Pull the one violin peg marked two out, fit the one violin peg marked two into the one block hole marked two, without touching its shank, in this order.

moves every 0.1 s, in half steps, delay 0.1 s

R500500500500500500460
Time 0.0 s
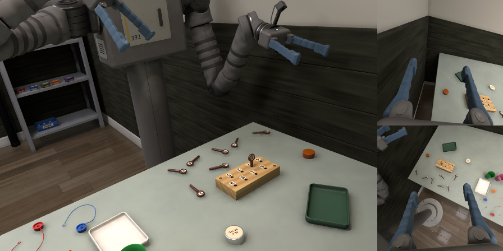C524 R466528457554582482466502406124e365517439 L585553470555528422419496441124e522600567

R510510493500494497460
R528524483501488496460
R549546469502478491500
R566564457501472488460
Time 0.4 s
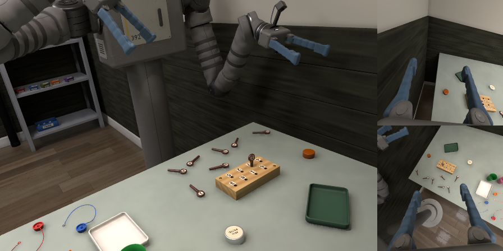C524 R469530455556581485470502405095e365519439 L585553470555528422419496441124e522600567

R573580447501468486460
R575586444499468484460
R575590441501468483460
R572590442501468483500
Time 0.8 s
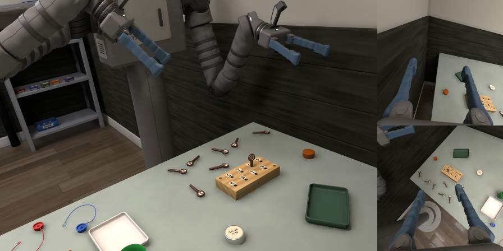C524 R482544446564576497490505401080e366532441 L585553470555528422419496441124e522600567

R571592443501468483460
R569592442499468484500
R570594445499468484500
R570594445499468484500
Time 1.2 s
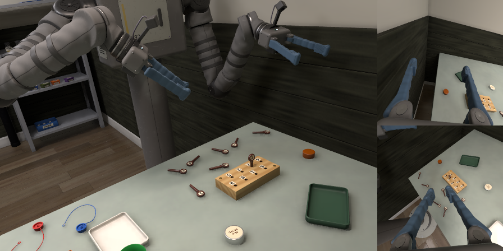C524 R494560436570570512511506401031e371544443 L585553470555528422419496441124e522600567

R572596449501468486500
R572596452501468486500
R573598457499468484500
R574598463499468484500
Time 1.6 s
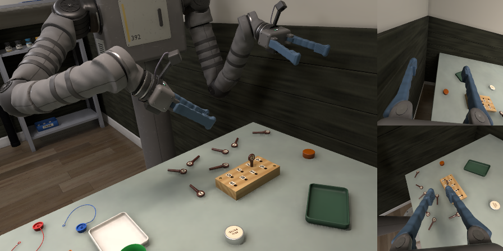C524 R507578427572564528532506405031e383552443 L585553470556528422419496441124e522600566

R575594474499468484500
R574586486501468486500
R563568500500472487500
R550550510500478490500
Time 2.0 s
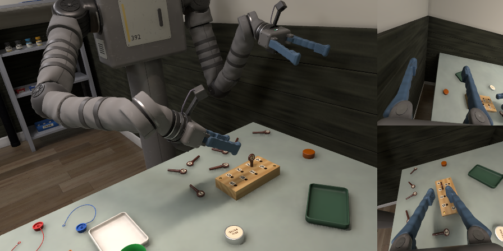C524 R520594423570557543551503414031e403556443 L585553470556528422419496441124e522600566

R533530513498486493500
R518516509
R506504502498498499500
hold
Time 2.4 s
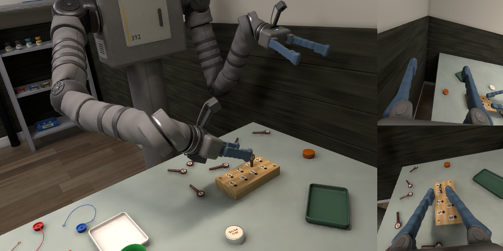C524 R525599425569554549558500419031e415556445 L585553470555528422419496441124e522600566

hold
R503502500
R514512508
R528522519
R535528524
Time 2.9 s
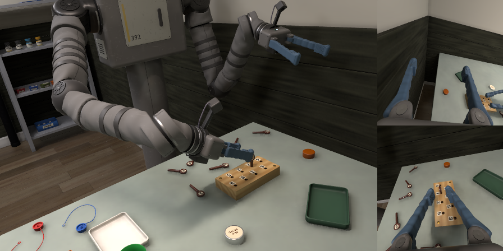C524 R527600425569554549558500419031e416556445 L585553470555528422419496441124e522600567

R532526524
R524520518
R517514513
hold
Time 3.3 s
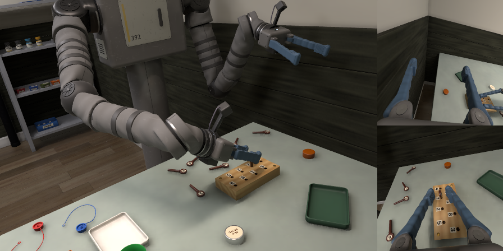C524 R532605429569554549558500419031e421558447 L585553470555528422419496441124e522600567

hold
hold
R500500500500502500469
hold
hold
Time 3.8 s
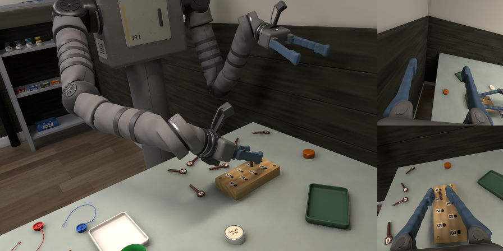C524 R533605430569554549558500418031e421559447 L585553470555528422419496441124e522600567

hold
hold
hold
hold
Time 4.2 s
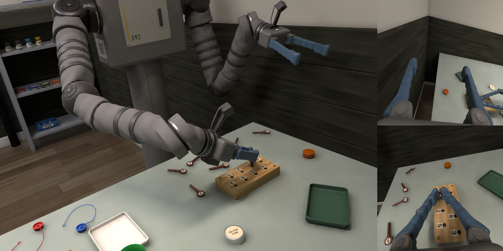C524 R533605430569554548558500418005e421559448 L585553470555528422419496441124e522600567

hold
R500498500
R500496500
R500492500
R500488500
R500484500
R500480500500498500500
R500474500e500496497
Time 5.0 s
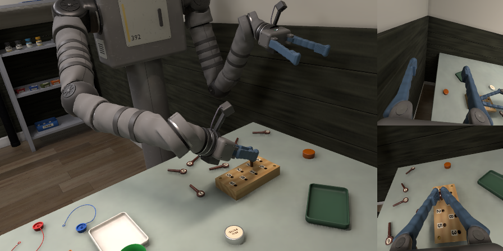C524 R533605430569554548557500418005e421559447 L585553470555528422419496441124e522600567

R500468500
R500468500
R498468499
R494468495
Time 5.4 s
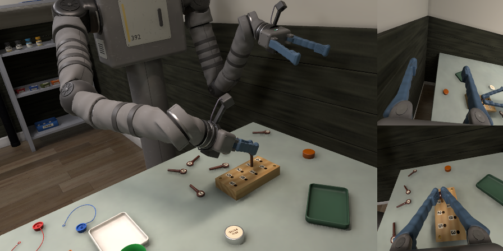C524 R533599430568554549558500419005e420558446 L585553470555528422419496441124e522600567

R486474489
R473484482
R467494477
R467506477
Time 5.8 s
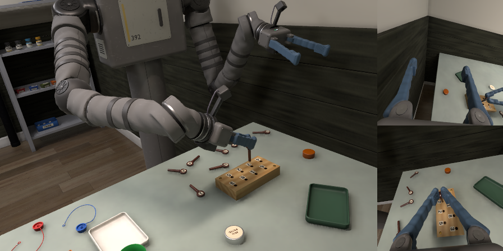C524 R531594428568554549558500419005e418556445 L585553470555528422419496441124e522600567

R473514482
R484520488
R494520495
R498516499
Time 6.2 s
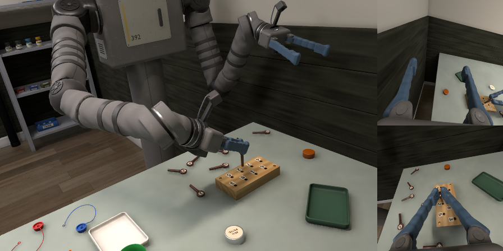C524 R526596425568554549558500419005e415556444 L585553470555528422419496441124e522600567

hold
hold
hold
R500504500
R500506500
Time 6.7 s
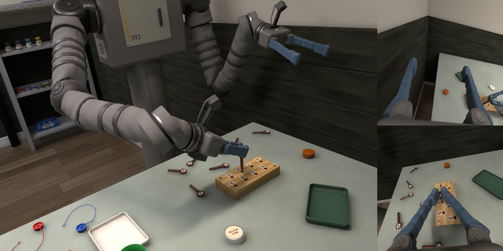C524 R525598425568554549558500419005e415556444 L585553470555528422419496441124e522600567

R502512501
R500514500
R500518500
R500518500
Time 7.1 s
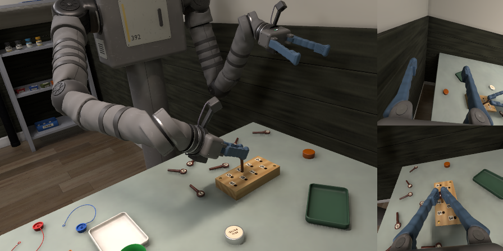C524 R525600425568554549558500419005e416556445 L585553470555528422419496441124e522600567

R499514502
hold
hold
R500504500
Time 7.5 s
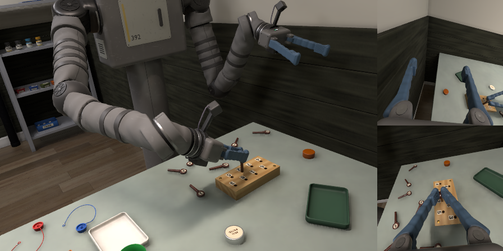C524 R525602425569554549558500419005e416557445 L585553470555528422419496441124e522600567

hold
R500504500500502500500
R500512500500508500500
R500518500500516500500
R500524500499526502500
R500522500500532500500
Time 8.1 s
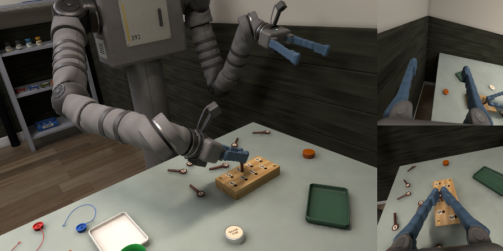C524 R525603425570554546555500416005e414559446 L585553470555528422419496441124e522600567

R498522499500528500500
R498524499502518501500
R497526500500500503500
R498526503500482503500
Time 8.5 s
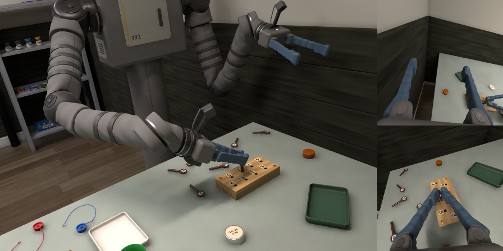C524 R526604425577554534541499409005e406565449 L585553470555528422419496441124e523600567

R498518503500468503500
R498518503500466503500
R499516502499476502500
hold
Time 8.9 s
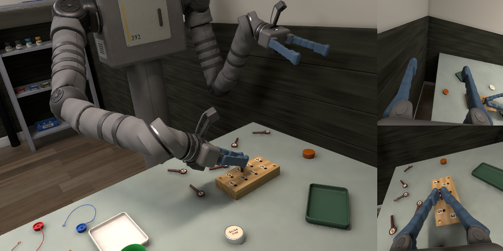C524 R525606425571553545553500415005e414560447 L585553470555528422419496441124e522600567

hold
hold
hold
R500508500
R500504500
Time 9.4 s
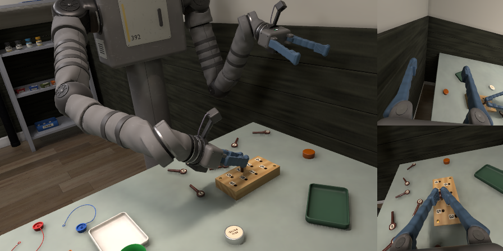C524 R525606425569553549557500418005e417558446 L585553470555528422419496441124e522600567

R500500500
R500498500
hold
hold
hold
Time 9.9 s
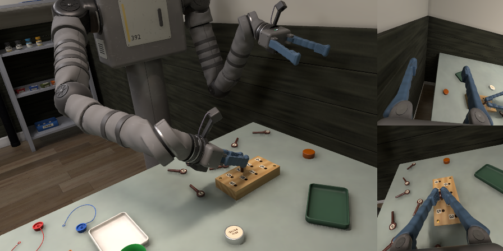C524 R525606425569554548557500418005e417558446 L585553470555528422419496441124e522600567

hold
R501496498
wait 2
R500496500500498500540
R500496500500498500540
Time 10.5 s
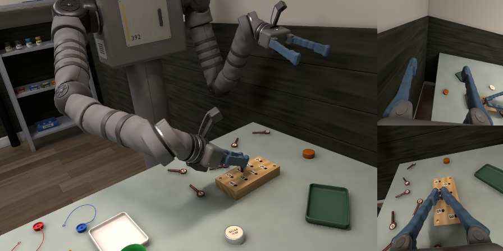C524 R525606425569554549557500418005e417558446 L585553470555528422419496441124e522600567

R500496500500500500540
R500496500498500499540
R498500499500500500538
R500502500500500500500
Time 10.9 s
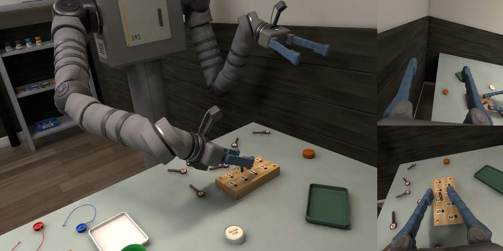C524 R525605425568554549558500418050e417558446 L585553470555528422419496441124e522600567

R500502500
hold
R494490495
R483470489
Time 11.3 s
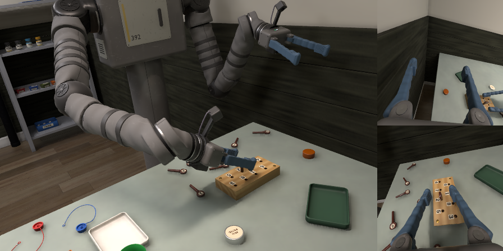C524 R525605425568554549558500418051e417558446 L585553470555528422419496441124e522600567

R472440481
R462412474
R461394472
R464392475e465460476
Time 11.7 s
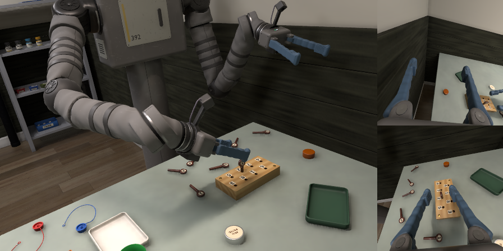C524 R520594421569554548558500418051e412554443 L585553470555528422419496441124e522600567

R472406481
R481426485
R489450492
R494474495
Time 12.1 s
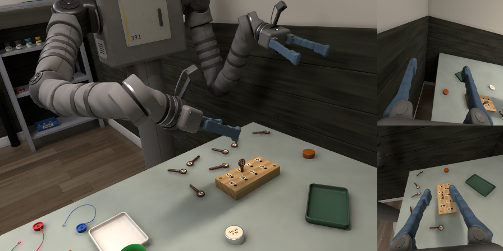C524 R516578418569555548558500418051e406548439 L585553470555528422419496441124e523600567

hold
hold
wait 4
R502502501
hold
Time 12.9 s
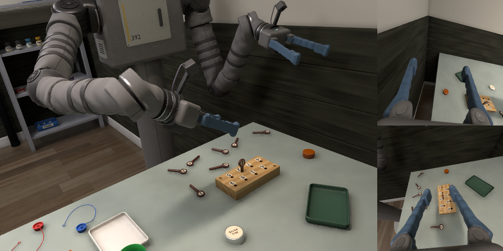C524 R515576418568554549558500418051e406546439 L585553470555528422419496441124e522600567

hold
hold
hold
hold
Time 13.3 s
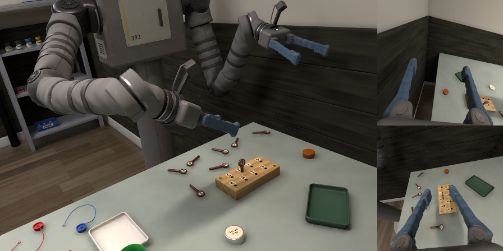C524 R515576418568554549558500418051e406546439 L585553470555528422419496441124e522600567

hold
hold
hold
hold
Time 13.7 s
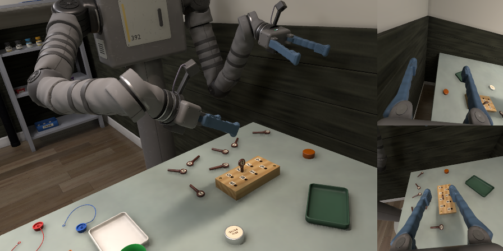C524 R515576418568554549558500418051e406546439 L585553470555528422419496441124e522600567

done
